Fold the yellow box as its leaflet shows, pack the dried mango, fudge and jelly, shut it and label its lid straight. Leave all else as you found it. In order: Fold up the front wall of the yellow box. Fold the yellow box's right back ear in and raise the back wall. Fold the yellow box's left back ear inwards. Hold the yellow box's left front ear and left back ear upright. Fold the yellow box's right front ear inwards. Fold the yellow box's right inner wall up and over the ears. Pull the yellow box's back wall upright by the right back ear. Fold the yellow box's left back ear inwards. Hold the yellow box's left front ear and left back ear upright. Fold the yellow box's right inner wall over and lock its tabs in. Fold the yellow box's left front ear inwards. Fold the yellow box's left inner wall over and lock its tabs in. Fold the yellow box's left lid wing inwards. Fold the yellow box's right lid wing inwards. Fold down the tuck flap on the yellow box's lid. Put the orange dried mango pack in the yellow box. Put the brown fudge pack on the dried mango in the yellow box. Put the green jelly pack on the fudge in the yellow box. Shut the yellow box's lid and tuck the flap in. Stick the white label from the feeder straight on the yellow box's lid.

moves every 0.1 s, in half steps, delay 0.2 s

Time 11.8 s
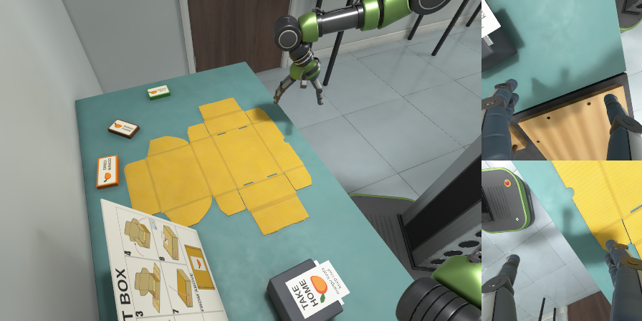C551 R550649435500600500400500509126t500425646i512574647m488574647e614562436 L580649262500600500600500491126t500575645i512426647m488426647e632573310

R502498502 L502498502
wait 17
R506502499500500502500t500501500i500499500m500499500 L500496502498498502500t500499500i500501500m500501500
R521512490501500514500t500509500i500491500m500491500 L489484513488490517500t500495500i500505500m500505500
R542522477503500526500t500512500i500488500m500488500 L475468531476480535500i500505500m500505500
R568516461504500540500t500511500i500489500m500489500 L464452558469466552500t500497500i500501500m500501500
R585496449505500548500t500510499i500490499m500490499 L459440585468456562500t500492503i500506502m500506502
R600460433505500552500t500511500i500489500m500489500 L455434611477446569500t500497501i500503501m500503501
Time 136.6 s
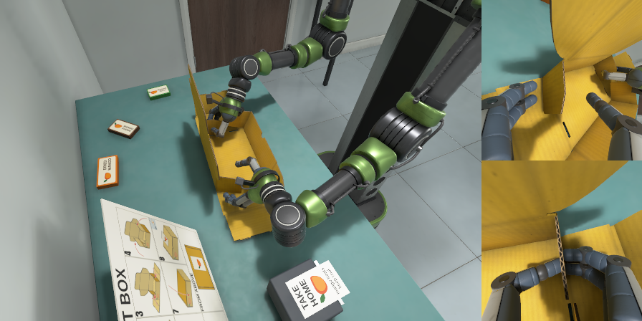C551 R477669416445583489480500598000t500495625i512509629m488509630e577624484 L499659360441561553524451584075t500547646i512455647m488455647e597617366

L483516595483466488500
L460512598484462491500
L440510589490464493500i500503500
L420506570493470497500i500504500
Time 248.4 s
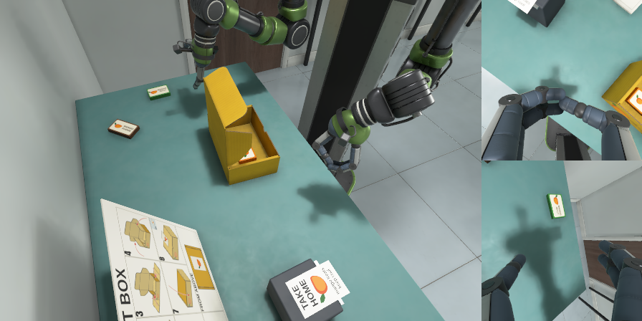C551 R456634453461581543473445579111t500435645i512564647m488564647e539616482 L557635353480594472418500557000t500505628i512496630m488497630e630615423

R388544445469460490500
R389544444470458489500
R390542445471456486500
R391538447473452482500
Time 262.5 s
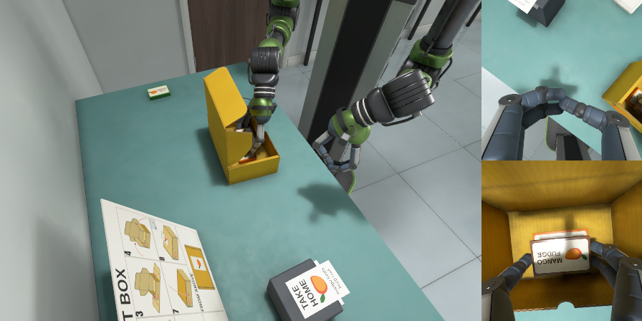C551 R506661400473596491468500595085t500448645i512550647m488550646e541612504 L557635353480594472418500557000t500505628i512496630m488497630e630615423

R497512500500500497500
hold
R501500502
hold
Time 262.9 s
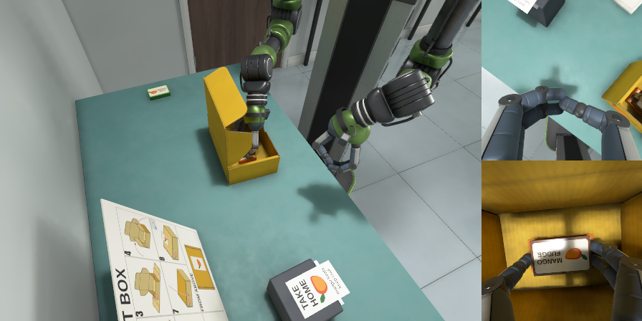C551 R505664399475597492468500595085t500448645i512550647m488550646e542612502 L557635353480594472418500557000t500505628i512496630m488497630e630615423

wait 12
Rt500505500i500497500m500497500
Rt500501500i500499500m500499500
Rt500499500i500501500m500501500
Rt500497500i500503500m500503500
Rt500497500i500504500m500504500
Rt500494500i500506500m500508500
Rt500492500i500508500m500512500
Rt500494500i500507500m500508500
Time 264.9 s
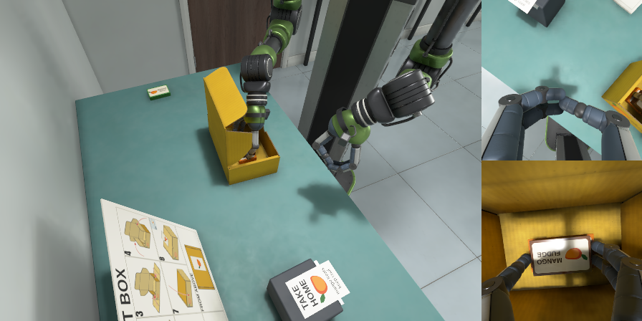C551 R505664400475597492468500595096t500442645i512555647m488556646e542612502 L557635353480594472418500557000t500505628i512496630m488497630e630615423

hold
Rm500500501
Rm500499500
Rm500499500
R504494502
R511480505498500504500
R520460508497500510500
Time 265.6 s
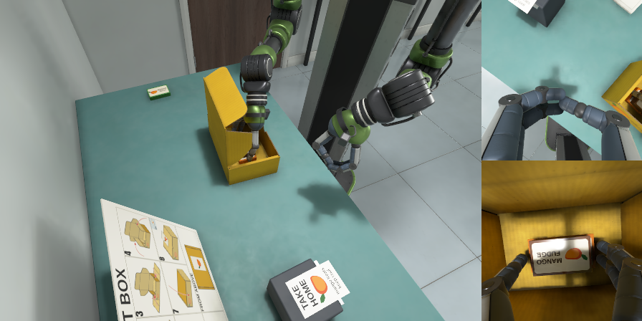C551 R505664400475597492468500595105t500438645i512561647m488561647e542612502 L557635353480594472418500557000t500505628i512496630m488497630e630615423

R531436512496500515500
R541416520497500520500
R544404535499502523500
R538408557506506525500t500502500i500499500m500499500
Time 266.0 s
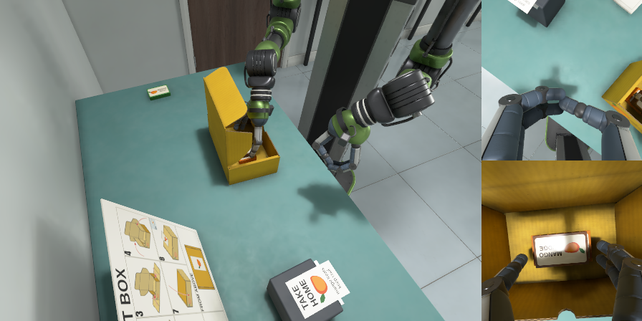C551 R508657401470595491468500595105t500438645i512561647m488561647e540611507 L557635353480594472418500557000t500505628i512496630m488497630e630615423

R521424585517510527500t500506501i500496501m500496501
R503444608527516528500t500501500i500499500m500499500
R491460622537520528500i500499500m500499500
R480468624540522526500t500498500
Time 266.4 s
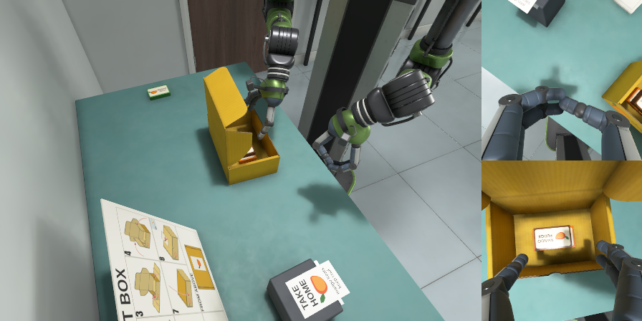C551 R513643410457590496472491596101t500441646i512559647m488559647e533608515 L557635353480594472418500557000t500505628i512496630m488497630e630615423

R472474623545524525500
R463480621548526520500
R454482616549526514500
R442482612551528506500
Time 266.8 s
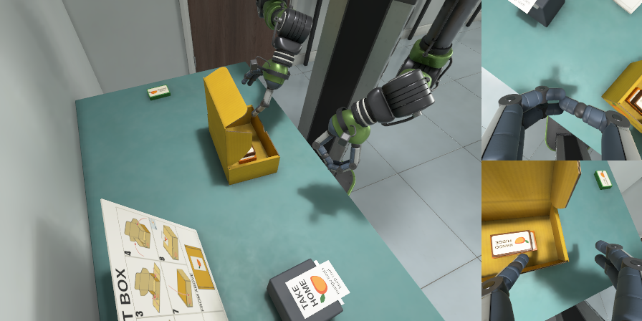C551 R509638431445581520486467593102t500439646i512559647m488559647e529606520 L557635353480594472418500557000t500505628i512496630m488497630e630615423

R429480604548528495500
R415478592542528487500
R406478571529526479500
R400480556519524475500
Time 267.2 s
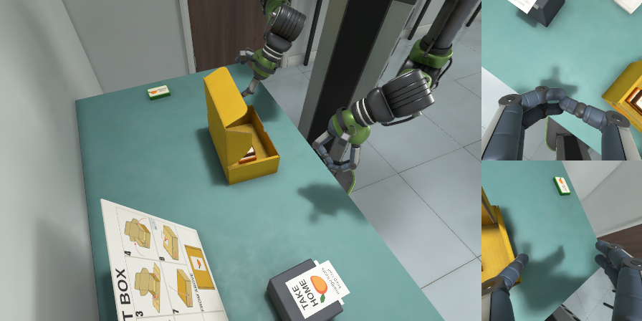C551 R498634451451570552502441581102t500439646i512559647m488559647e540607518 L557635353480594472418500557000t500505628i512496630m488497630e630615423

R388488540503522473500
R376496526490522473500
R367508513478526479500
R363520504469528488500
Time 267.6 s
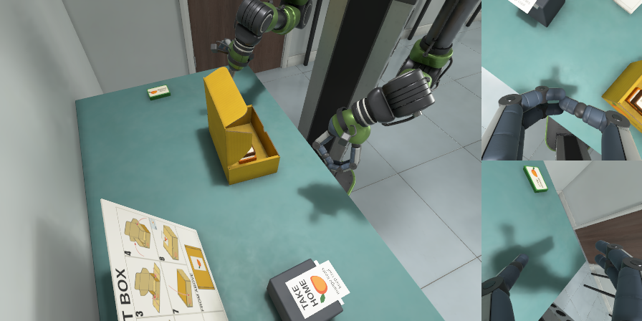C551 R484632459466571562504435576102t500439646i512559647m488559647e551612499 L557635353480594472418500557000t500505628i512496630m488497630e630615423

R368534497463534499500
R376544497460540509500
R387548499460548516500
R393548505463554521500
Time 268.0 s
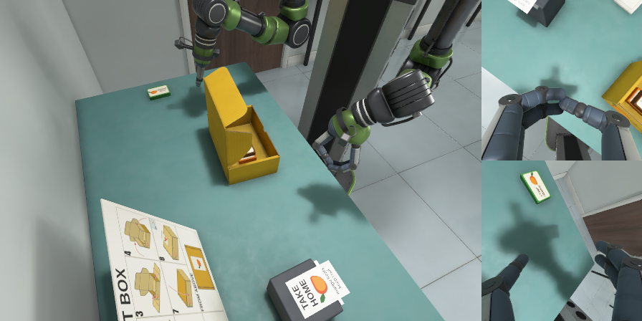C551 R460637459483584551516451586102t500439646i512559647m488559647e542615483 L557635353480594472418500557000t500505628i512496630m488497630e630615423

R402546510466560524500
R407544517467566526500
R414540524467570526500
R418536529470574526500
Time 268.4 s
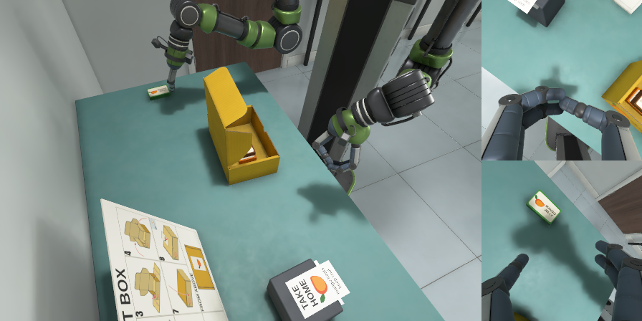C551 R445644459487591540544469584102t500439646i512559647m488559647e536616479 L557635353480594472418500557000t500505628i512496630m488497630e630615423

R421532537471580525500
R418530541471586525500
R435522533477570519500
R461514520485542513500
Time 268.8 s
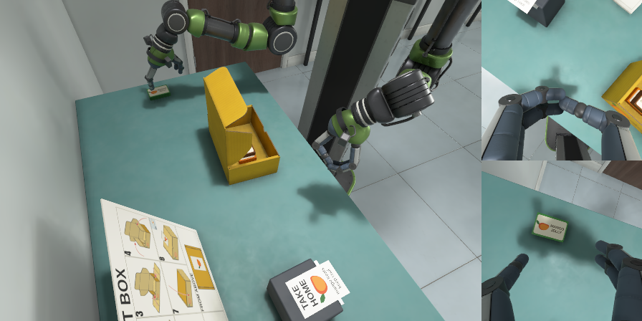C551 R432650464490595529578489561102t500439646i512559647m488559647e532616478 L557635353480594472418500557000t500505628i512496630m488497630e630615423

hold
hold
hold
hold
